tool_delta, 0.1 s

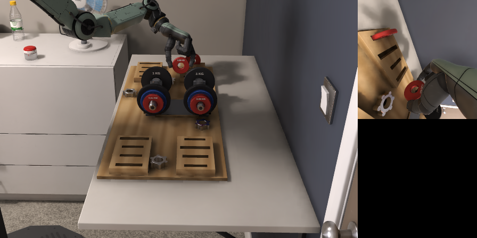R 12 635 1628, 4 80 -60, 100 -6 -2, 41, tips 20 15 149, 19 96 150, 8 54 76, -13 52 67. Base. Camera 738, 0 48 88, 100 -1 0

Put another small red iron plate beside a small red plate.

R477536524499500500485t502531495i504470495m500500500r500500500 B500500500
